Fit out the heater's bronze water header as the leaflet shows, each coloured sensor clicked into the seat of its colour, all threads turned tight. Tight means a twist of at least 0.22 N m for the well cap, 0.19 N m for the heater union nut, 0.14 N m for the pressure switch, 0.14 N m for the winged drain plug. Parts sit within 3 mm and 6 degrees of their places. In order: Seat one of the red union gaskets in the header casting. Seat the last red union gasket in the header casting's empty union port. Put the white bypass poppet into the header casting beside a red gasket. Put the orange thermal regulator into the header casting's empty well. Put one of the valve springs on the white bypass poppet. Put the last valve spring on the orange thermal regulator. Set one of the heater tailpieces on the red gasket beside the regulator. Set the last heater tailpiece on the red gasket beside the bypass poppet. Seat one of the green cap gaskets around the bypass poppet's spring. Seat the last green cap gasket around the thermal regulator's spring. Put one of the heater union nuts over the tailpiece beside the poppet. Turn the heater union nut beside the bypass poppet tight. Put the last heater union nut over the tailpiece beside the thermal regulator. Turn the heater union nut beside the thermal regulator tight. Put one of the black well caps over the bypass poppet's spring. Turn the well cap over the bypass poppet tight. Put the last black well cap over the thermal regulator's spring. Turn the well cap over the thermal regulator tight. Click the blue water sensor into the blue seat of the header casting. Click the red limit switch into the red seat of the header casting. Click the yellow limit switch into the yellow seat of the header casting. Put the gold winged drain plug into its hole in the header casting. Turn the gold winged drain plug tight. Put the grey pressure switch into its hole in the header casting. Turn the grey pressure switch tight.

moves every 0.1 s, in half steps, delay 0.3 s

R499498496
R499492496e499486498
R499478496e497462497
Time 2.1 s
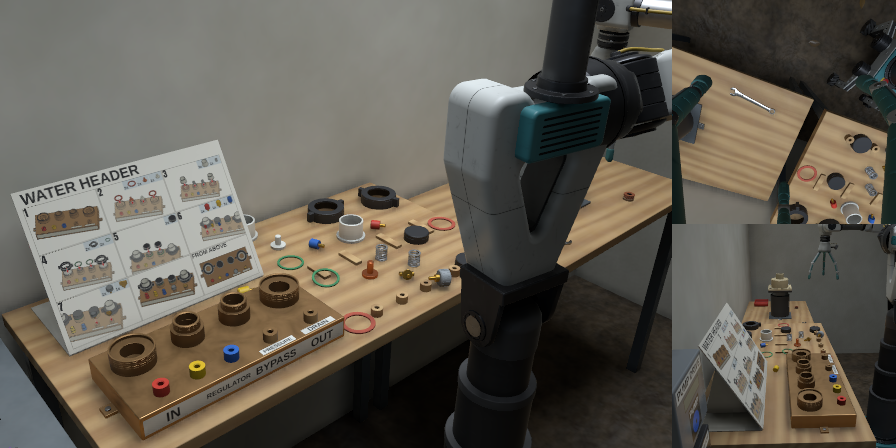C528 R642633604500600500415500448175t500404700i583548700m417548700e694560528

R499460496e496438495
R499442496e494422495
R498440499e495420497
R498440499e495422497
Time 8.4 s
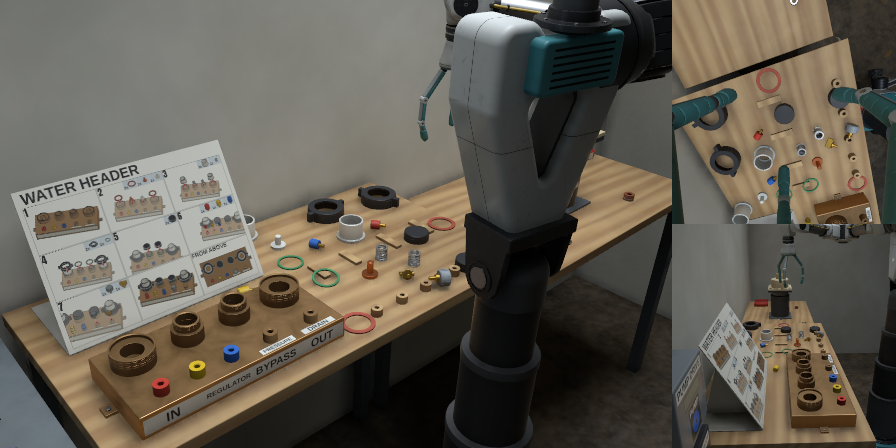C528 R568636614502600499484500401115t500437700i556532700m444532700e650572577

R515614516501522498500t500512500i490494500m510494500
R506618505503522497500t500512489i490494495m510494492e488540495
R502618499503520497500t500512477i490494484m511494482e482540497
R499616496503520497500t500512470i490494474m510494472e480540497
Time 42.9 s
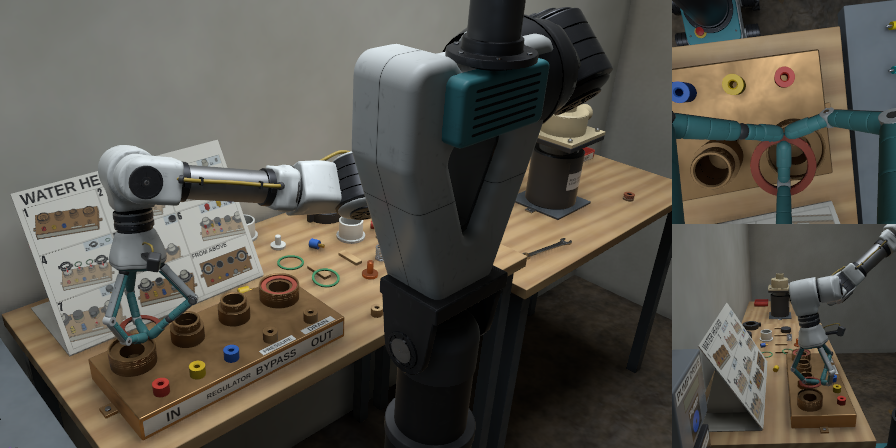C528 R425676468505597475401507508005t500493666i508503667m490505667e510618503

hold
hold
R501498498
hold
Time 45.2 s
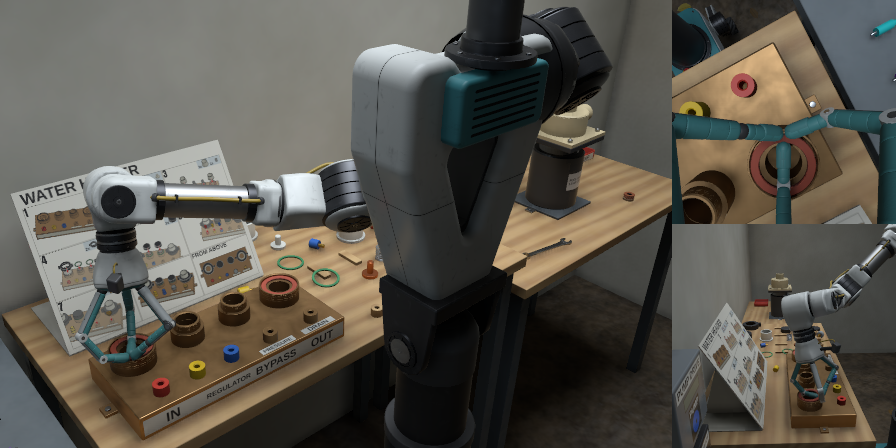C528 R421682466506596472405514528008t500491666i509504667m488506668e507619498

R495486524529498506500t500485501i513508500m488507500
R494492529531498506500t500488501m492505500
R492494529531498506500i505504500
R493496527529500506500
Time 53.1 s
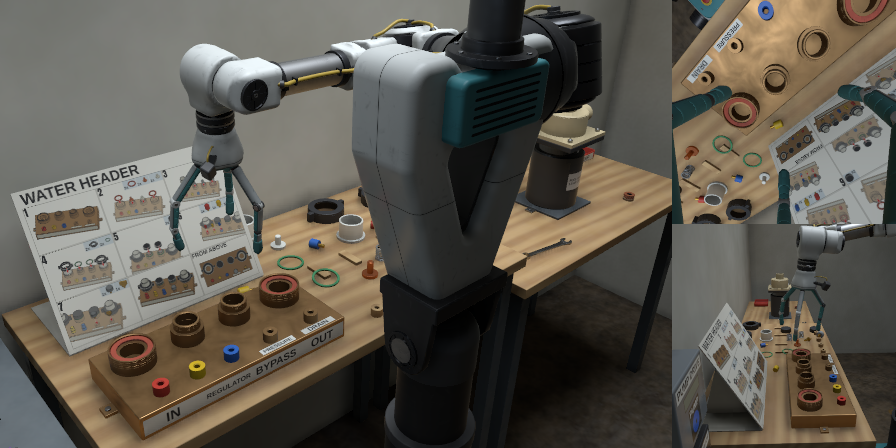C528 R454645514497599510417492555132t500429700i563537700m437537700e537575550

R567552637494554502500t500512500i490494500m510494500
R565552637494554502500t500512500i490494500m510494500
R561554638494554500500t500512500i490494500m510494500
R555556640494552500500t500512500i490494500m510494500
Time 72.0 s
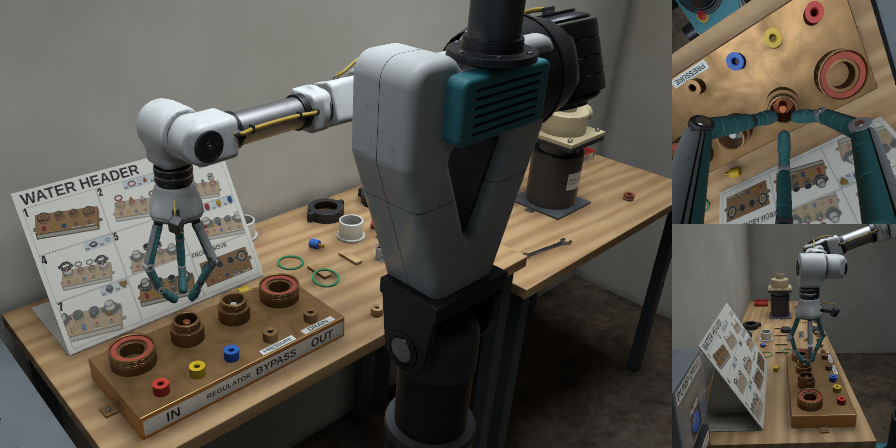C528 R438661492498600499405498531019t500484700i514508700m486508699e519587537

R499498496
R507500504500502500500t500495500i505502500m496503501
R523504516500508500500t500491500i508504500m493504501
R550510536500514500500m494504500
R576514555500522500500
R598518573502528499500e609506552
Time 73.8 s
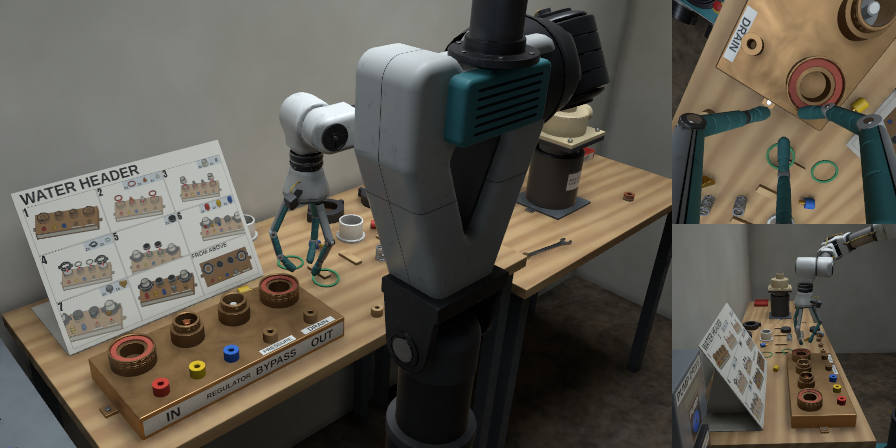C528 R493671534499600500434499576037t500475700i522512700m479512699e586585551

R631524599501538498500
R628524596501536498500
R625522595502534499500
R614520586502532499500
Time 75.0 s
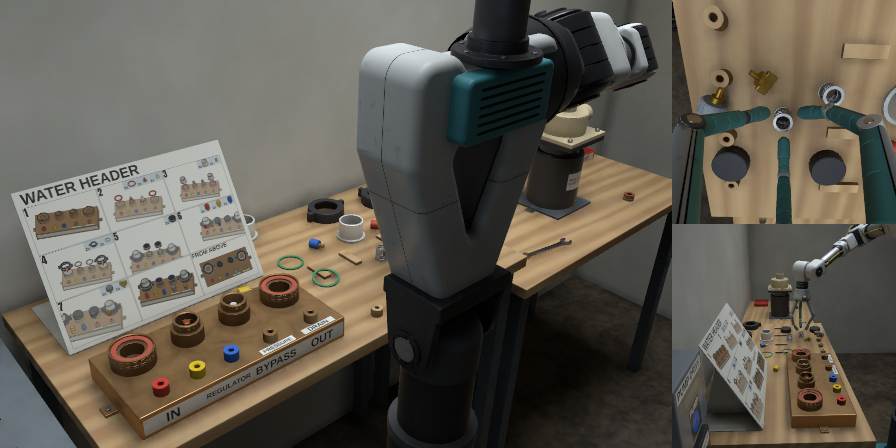C528 R544682574499600500479500598037t500475700i522512700m479512699e622571540

R501512498501502498500
R502526499
R501536498
R501536498e487510506
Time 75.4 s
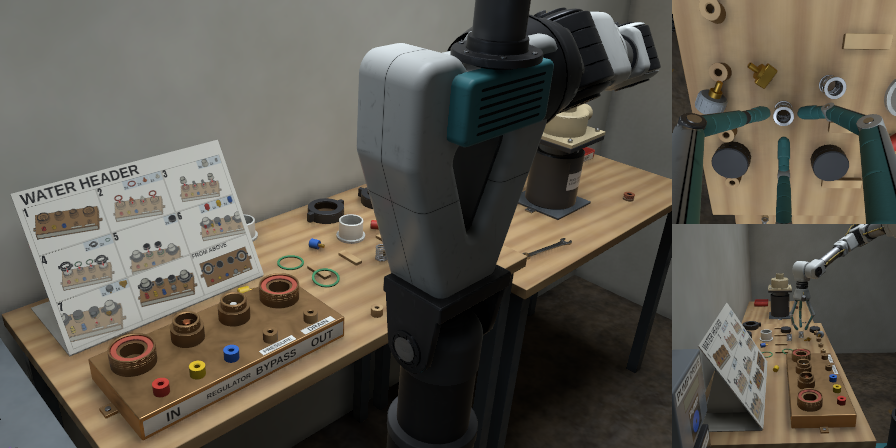C528 R545683575499600500480500598037t500475700i522512700m479512699e622571540

hold
R499510498
hold
hold
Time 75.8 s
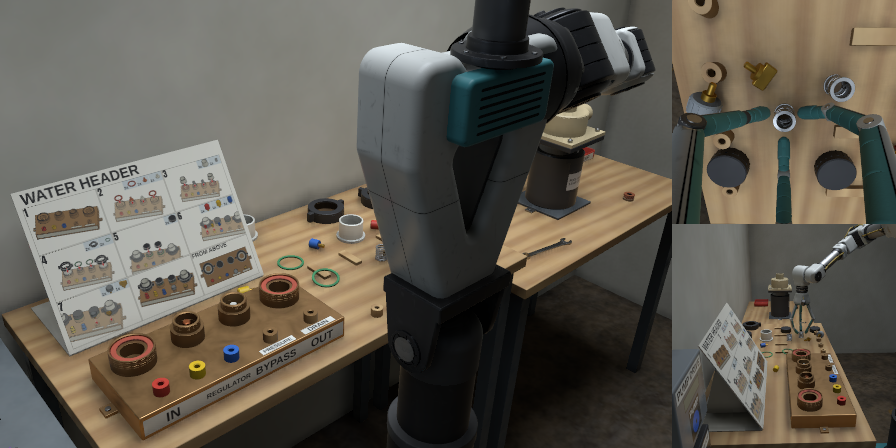C528 R546688575500600500481500598037t500475700i522512700m479512699e620573541

hold
Rt500504500i497498500m502499500
Rt500506500i495497500m504498500
Rt500506500m504498500
Rt500506500i495497500m504498500
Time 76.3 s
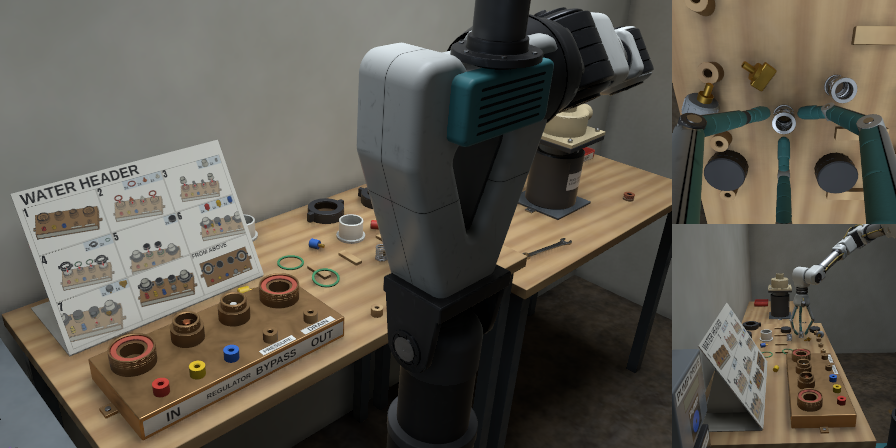C528 R546689575500600500480500598036t500476700i521512700m479512699e619573541

Rt500506500i495497500m504498500
Rt500501500i499500500m504498500
Rt500504498i496497498m503498498
Rt500507497i491494496m507495497
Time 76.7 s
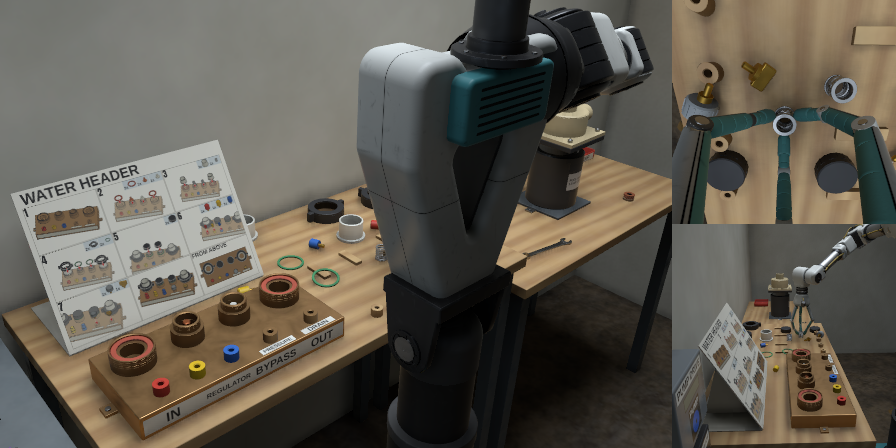C528 R545689575500600500480500598025t500482700i517510700m483510700e619573541

R499494498t500506498i492495497m505497498
R499478498i494496498
R499454496
R499420496500494500500
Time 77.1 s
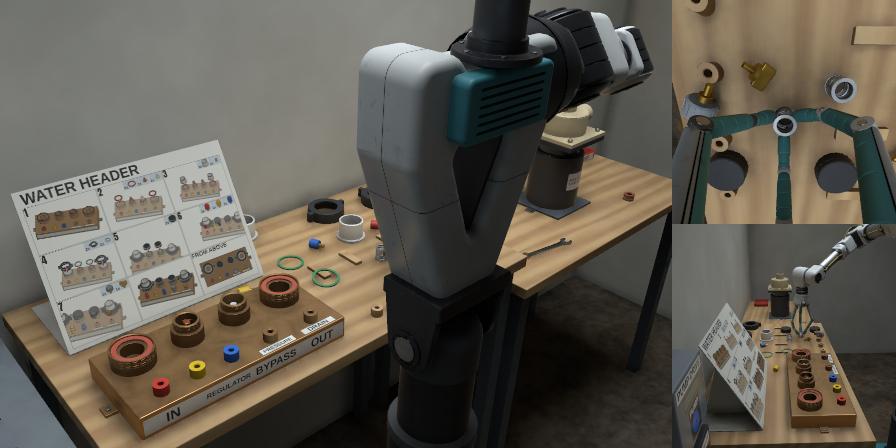C528 R546689575500600500480500598023t500484699i516509699m484509699e619573541

R491396490500490500500
R464390469500480500500
R431400443500474500500
R399422419500468500500
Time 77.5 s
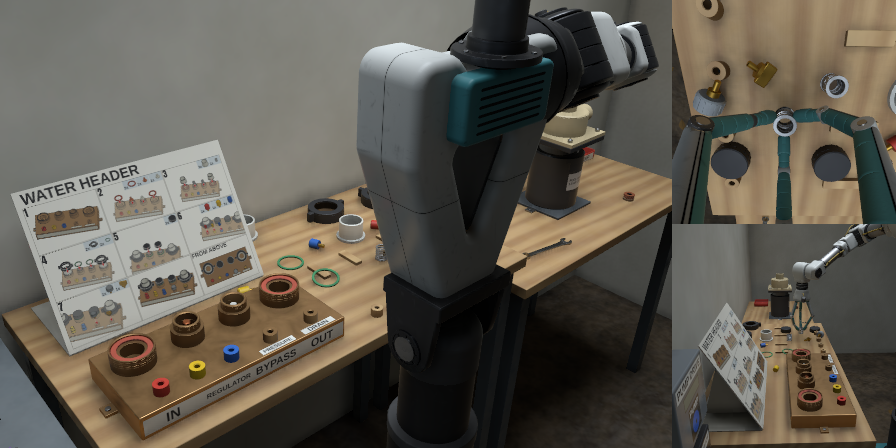C528 R545679575500600500478500598023t500484699i516510699m484510699e622570540

R381444407500466500500
R373462401499466498500e422528539
R373472399499466498500e408530541
R372478398500466500500e399530540
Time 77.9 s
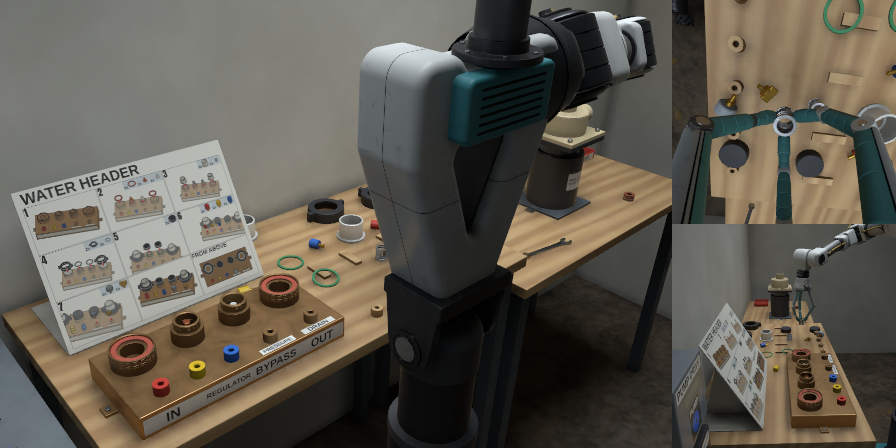C528 R532665565500600501463499593023t500484699i516510699m484510699e618570543

R370482398500464500500
R370486398500464500500
R370486398500464500500
R370488396500466500500
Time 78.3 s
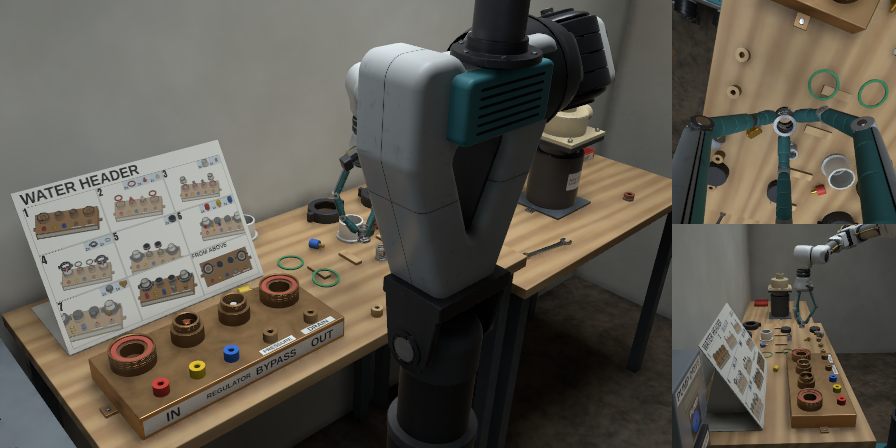C528 R511662549500600501446500584023t500484699i516510699m484510699e601575550

R370488396501466502500e359528510
R370490396501466502500e355522503
R370492398501466502500
R377496400500466500500
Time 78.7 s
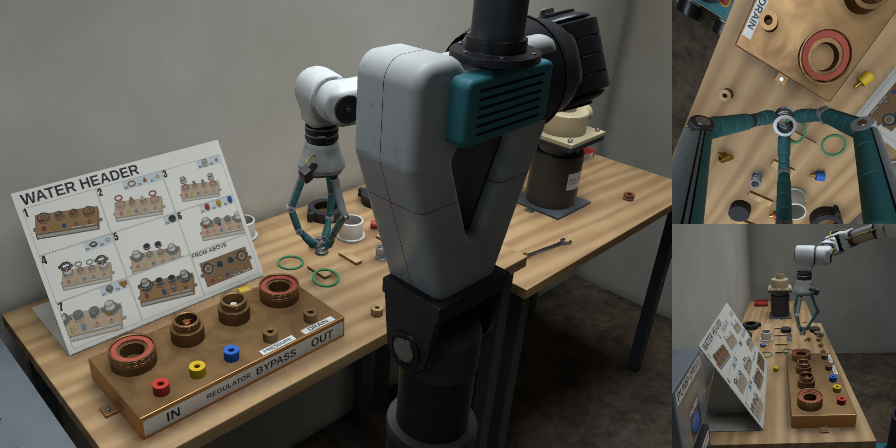C528 R490660533500600501430500572023t500484699i516510699m484510699e578582553

R383496405500468500500
R396502416500472500500t500504499i495495498m506498498
R413508429501476502500
R437518449501484502500
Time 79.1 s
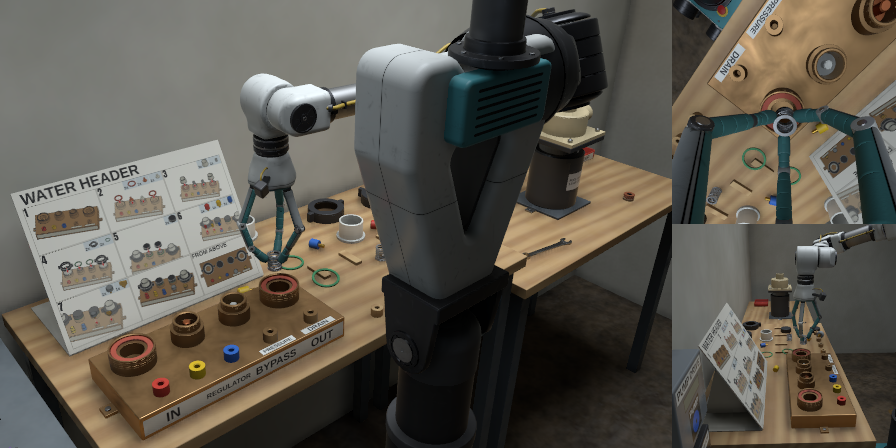C528 R472659519500600501419500559023t500484699i516510699m484510699e559584552

R461526467501490502500
R482522482
R493512492
Ri493497498m505496499
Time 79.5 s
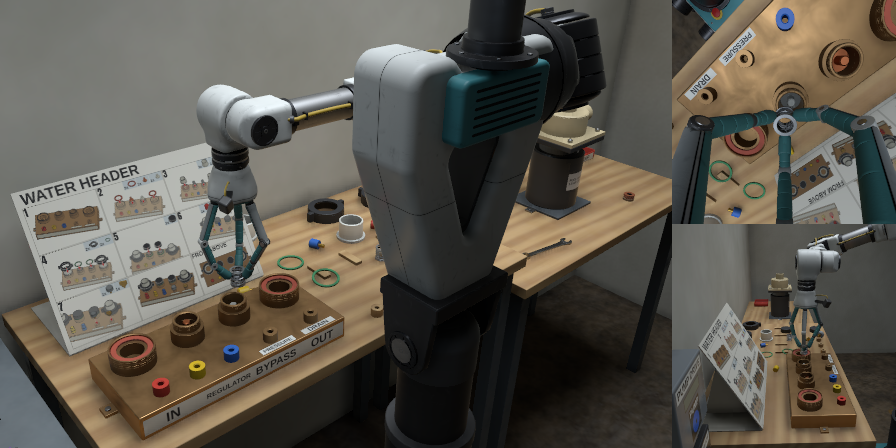C528 R457662508500600501412499548023t500483699i516509699m484510699e540588547

hold
hold
R499508498498500501500e502498501
R500520500498502499500
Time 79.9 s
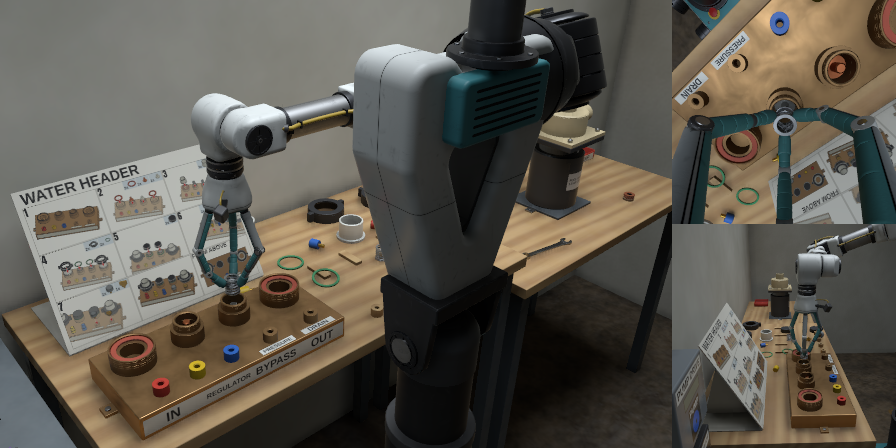C528 R456664507500600501412499547023t500484699i516510699m484510699e539589546

R500532500
R500536500
R499534498
R499528496
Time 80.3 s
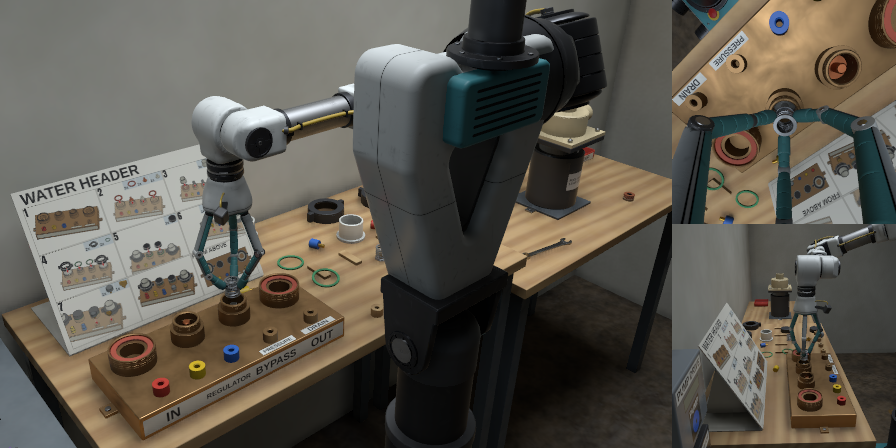C528 R456666507500600500412500548023t500484699i516510699m484510699e539589546

R499518496
R499508498
Ri494495498m506497498
hold
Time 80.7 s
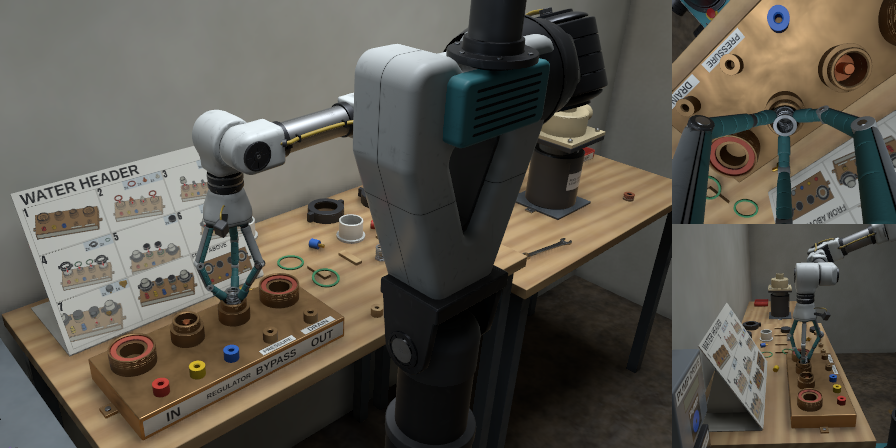C528 R456672507500600500412500548023t500484699i516510699m484510699e539592545

hold
Rt500503500i496497499m504498499
R499494498t500501500i498499500m501499500
Rt500499500i500501500m499500500
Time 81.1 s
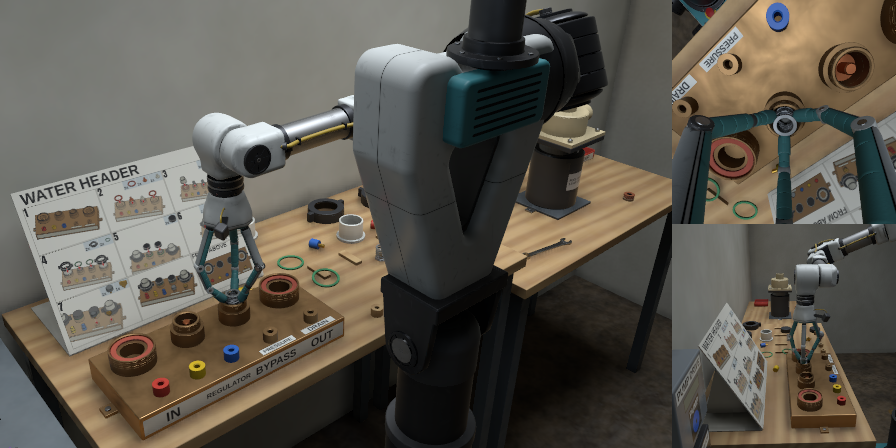C528 R456672507500600500412500548023t500483699i516509699m484510699e539592545

R499492498i501501500m499501500
R501490496t500498500i502501500m498501500
R501484496t500498500i502501500m498501500
R499472498t500495500i503501500m497502500
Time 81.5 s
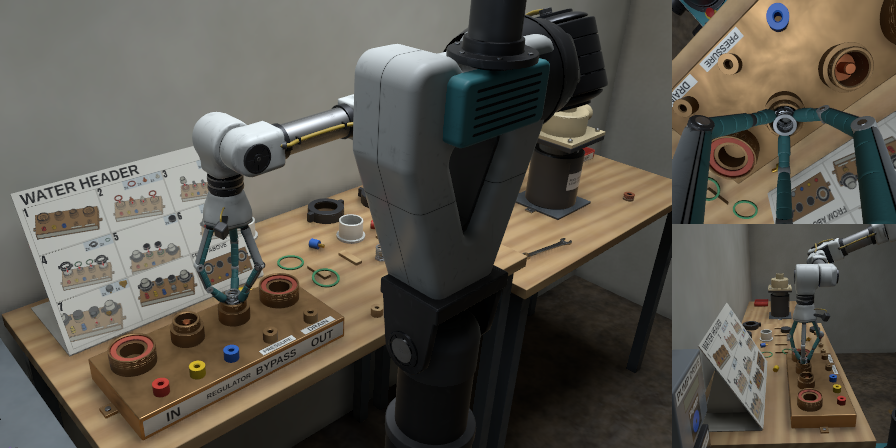C528 R456672507500600500412500548026t500482700i517510700m483510700e539592545

R499458498m499501500
R499442498m499500500
R501436496
R501450496
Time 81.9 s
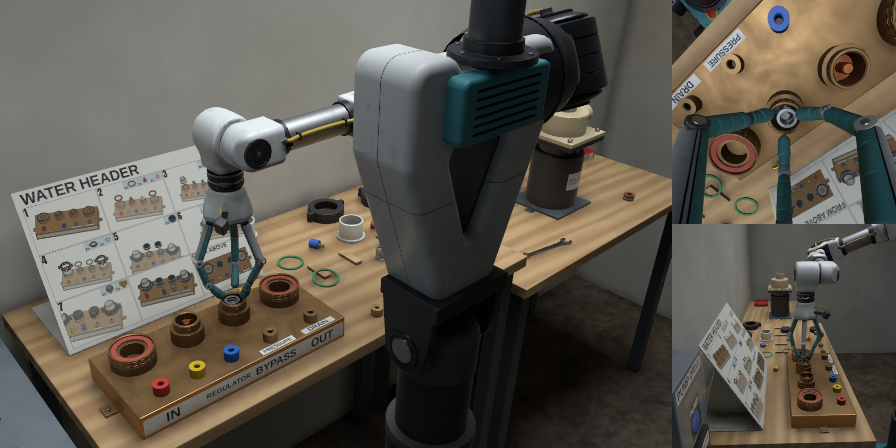C528 R456669507500600500412500548032t500478700i520511700m480512700e539591545

R499470496
hold
hold
hold
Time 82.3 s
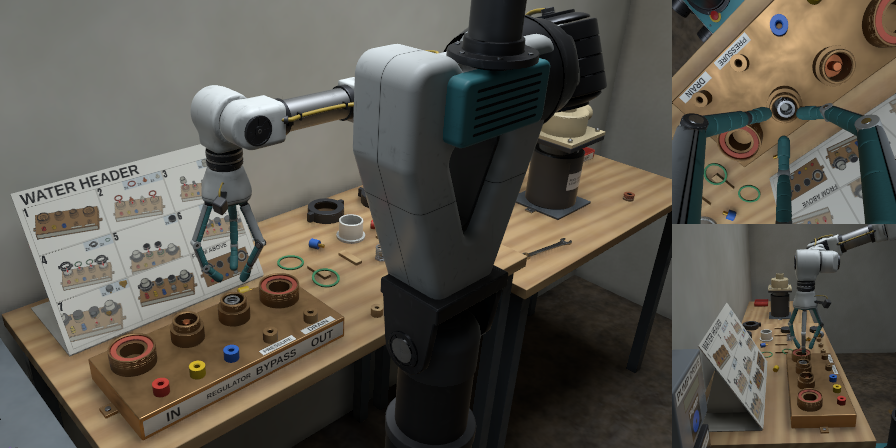C528 R456660507500600500412500548034t500477700i520512700m480511700e539587547

R499504498t500504500i496498500m503499500
R499512498t500506500i495497500m505497500
R499518496t500506500i495497500
R497520497t500506500i495497500m505497500
R497520497t500506500i495497500m505497500
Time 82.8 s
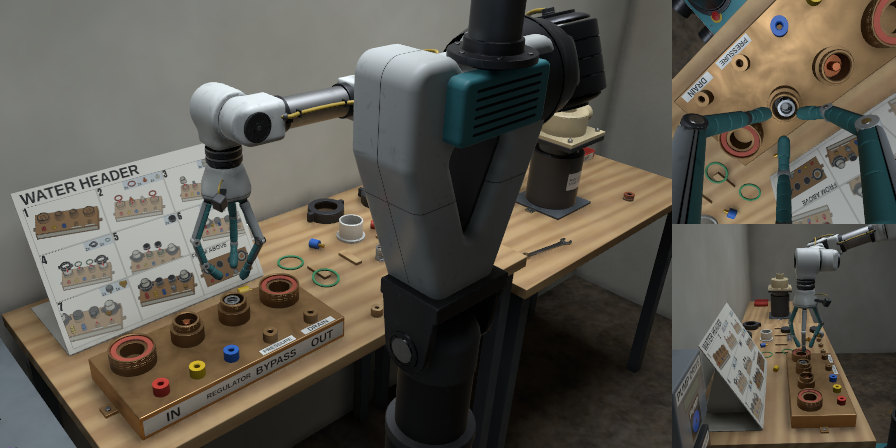C528 R456660507500600500412500548032t500478700i520511700m480511700e539587547

R498522499t500506500i495497500m505497500
R499522498t500506500i495497500m505497500e504504499
R498520499t500506500i495497500m505497500
R498520499t500506500i495497500m505497500
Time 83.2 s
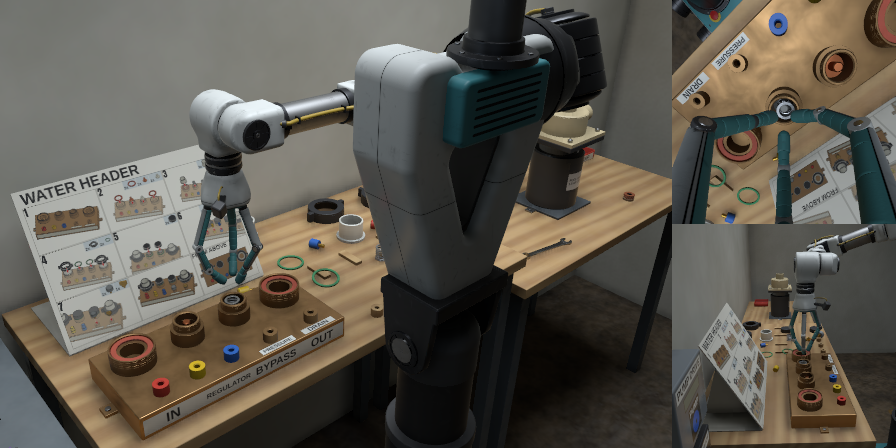C528 R456663507500600500412500548014t500487700i512507700m488507700e539589546

R498520499t500505500i494497500m505497500
R499520498t500502499i498499499m501499499
R499520496t500507497i492496496m507496497
R499520496i492495496
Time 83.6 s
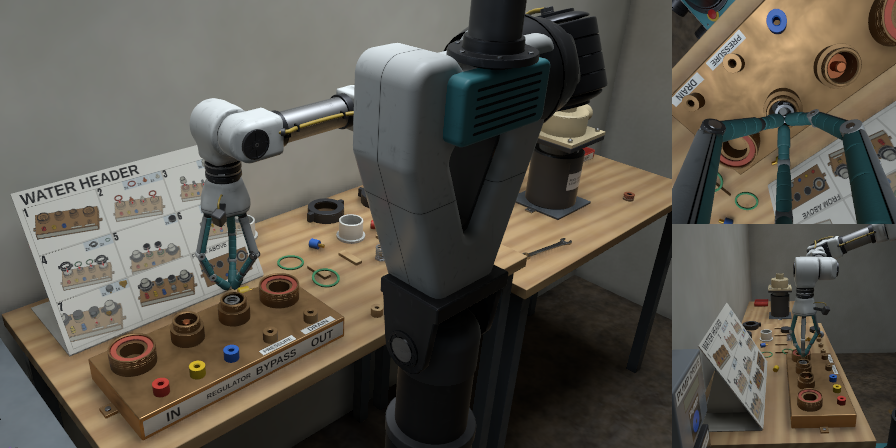C528 R456667508500600500412500548001t500494700i506504700m493504700e538590545

R499522496
R499518498i493495498
R499514498
R501508498
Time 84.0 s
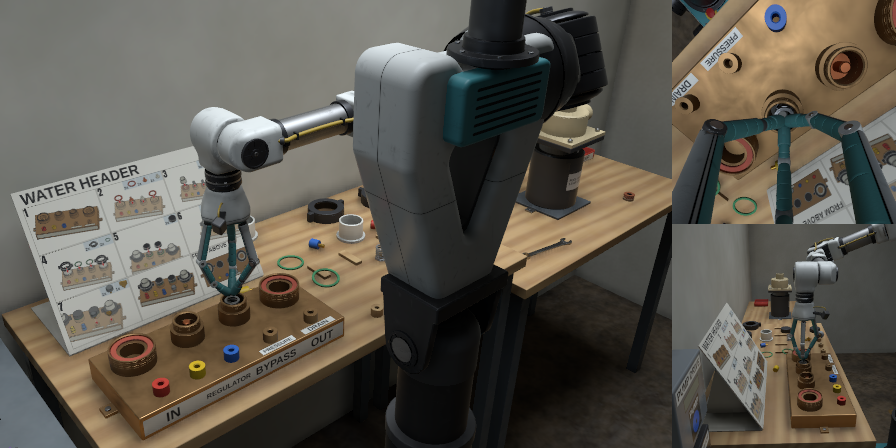C528 R455671507500600500412500548000t500496699i505504700m495504699e538591545

hold
R503500497
R505500496
hold
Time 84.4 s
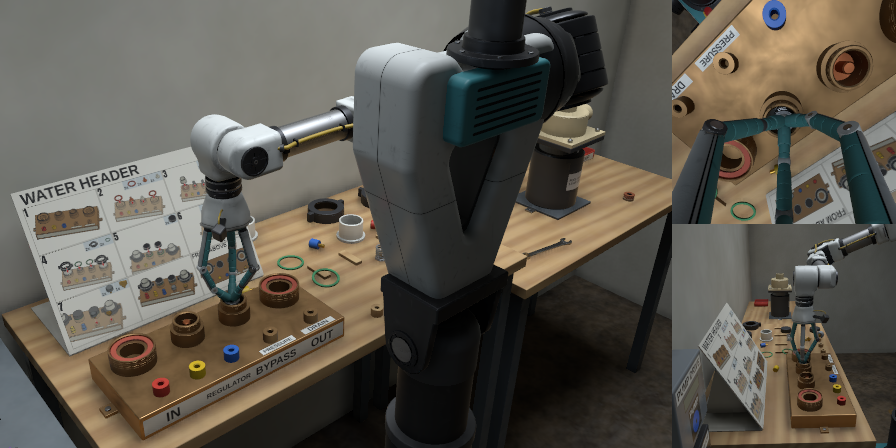C528 R455673508500600500412500548000t500496699i505503700m495503700e539592544

R505498496i494496497
hold
Rt500505498
hold
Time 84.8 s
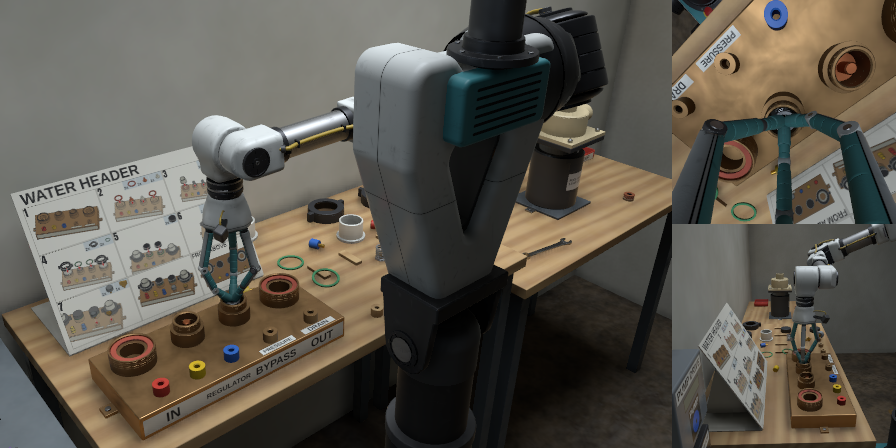C528 R456673507500600500412500548000t500496699i505504700m495504699e539592544

R499494496
R499490496
R499484496
R499472498
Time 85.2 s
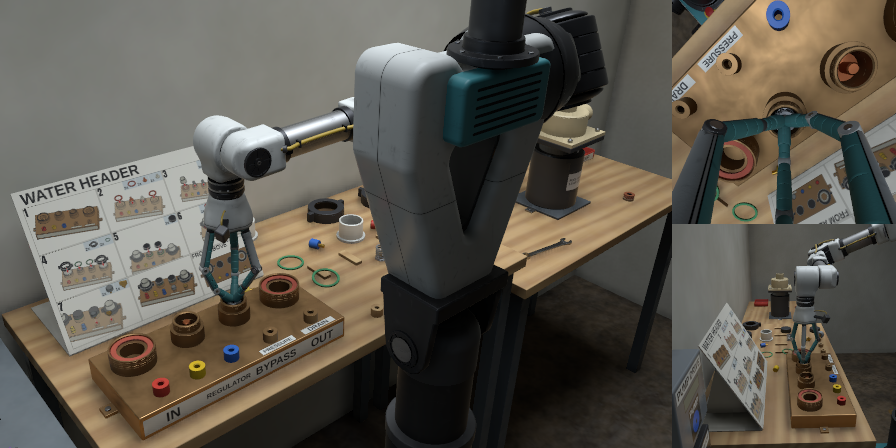C528 R456673507500600500412500548000t500496699i505504700m495504699e539592544

R499460498
R499446498
R499442498i494497498
R501456498
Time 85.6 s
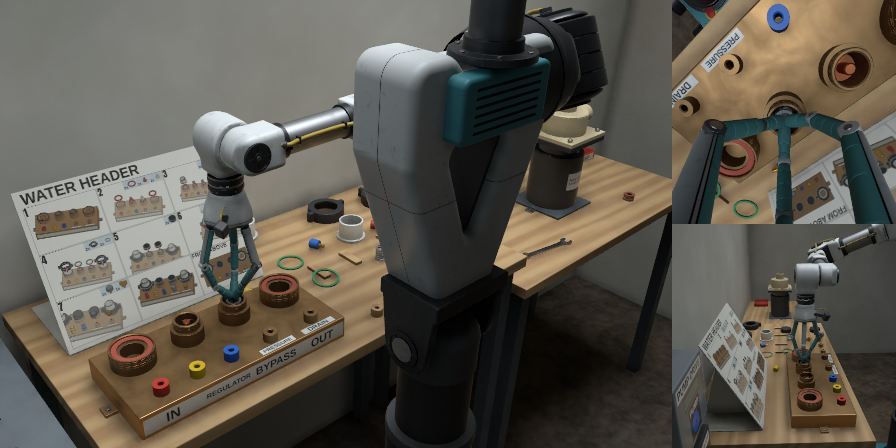C528 R456670507500600500412500548000t500496699i505504700m495504699e539591545

R501474498
hold
hold
R499498496
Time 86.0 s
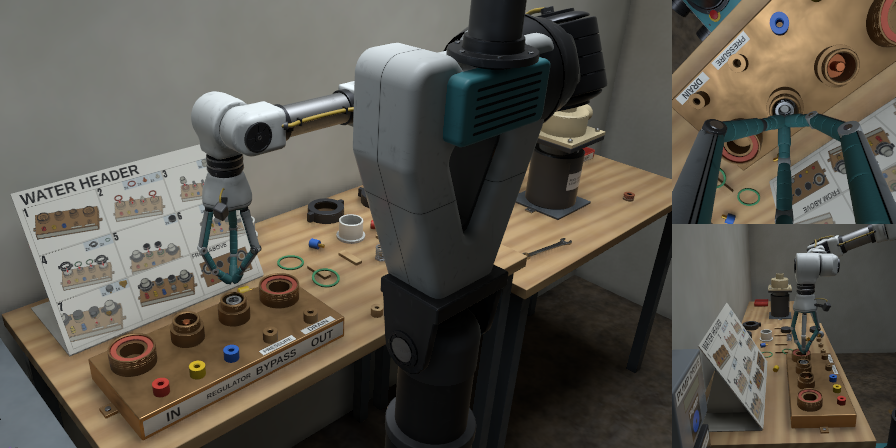C528 R456663508500600500412500548000t500496699i505504700m495504700e539588546

hold
R506500505500502500500t500502499i496498498m504498498
R520504517500506500500t500492500i505503499m496502500
R540510538500514500500t500482500i514508500m487508500e556496519
R561516559500520500500t500480500i517510500m484509500
R580520581500528500500
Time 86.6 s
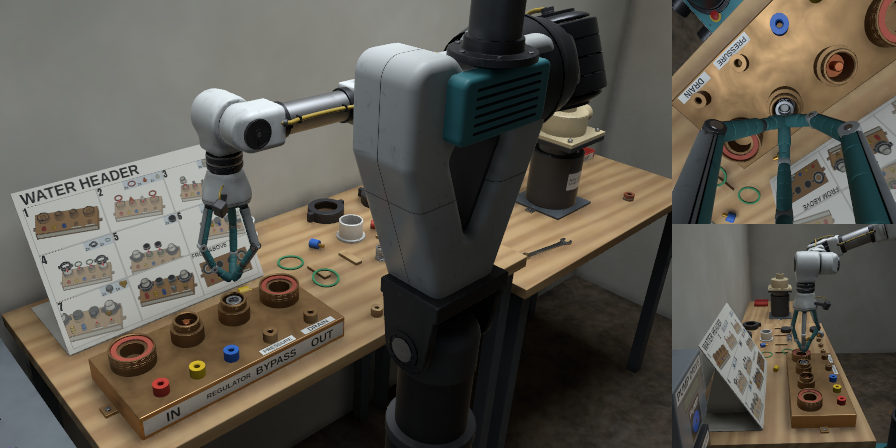C528 R457662508500600500412500548000t500495699i505504700m494504699e540588547

R594524595500534500500i505503500
R603528605500536500500i501500500
R609530610500538500500t500501500e635488513
R610530612500538500500e631482508
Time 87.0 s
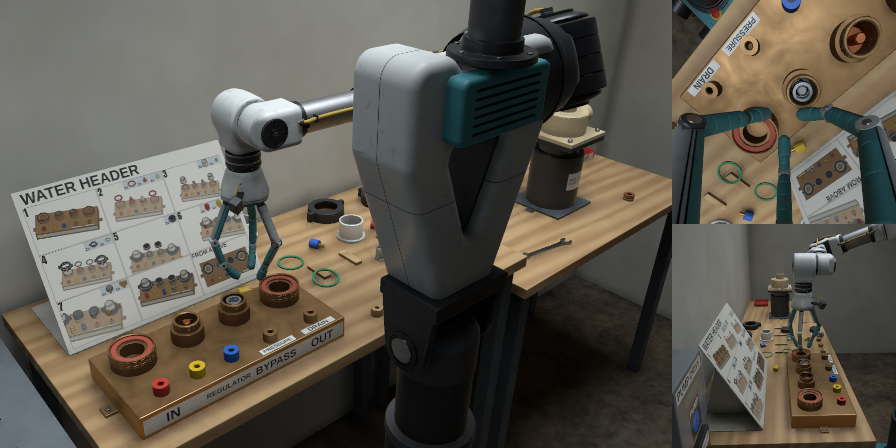C528 R466665518500600500419500558038t500474699i522514700m479513699e555587550

R610528612500538500500i500499500e625480501
R609528610502538499500e617480495
R609528610502538499500e609480489
R609528610502540499500e600480486
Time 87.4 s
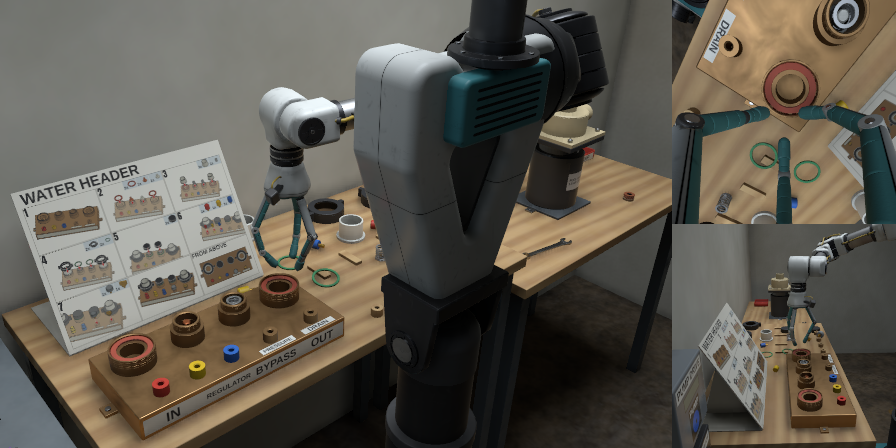C528 R482670534500600499431500572038t500475699i522513700m478513699e571586552

R610530612500540500500e593478483
R606528609500538500500e582480482
R603526605500536500500e570478484
R592522596502532499500
